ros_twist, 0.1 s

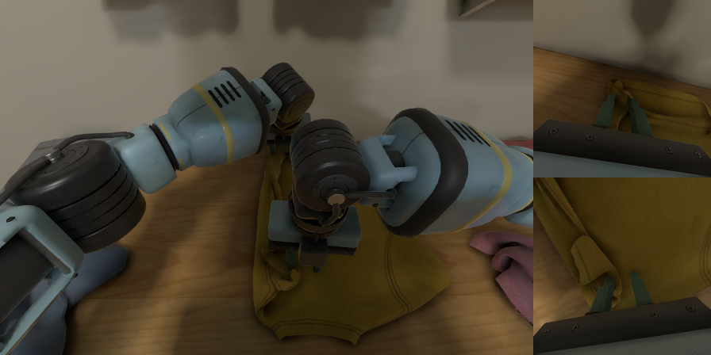R 415 -59 27, 0 0 -100, -10 -99 0, 30. L 703 -33 24, 43 0 -90, 1 -100 1, 26. Base. Head 0 45. Camera 227 0 404, 71 0 -71, 0 -100 0

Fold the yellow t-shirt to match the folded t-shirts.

right_twist: {linear: {x: -0.003, y: -0.105, z: -0.002}, angular: {x: 0.00, y: 0.00, z: 0.00}}
right_gripper: {position: 0.030}
left_twist: {linear: {x: 0.000, y: -0.059, z: -0.001}, angular: {x: 0.00, y: 0.00, z: 0.00}}
left_gripper: {position: 0.026}
cmd_vel: {linear: {x: 0.000, y: 0.000}, angular: {z: 0.00}}
head: {pan: 0.00, tilt: 0.00}
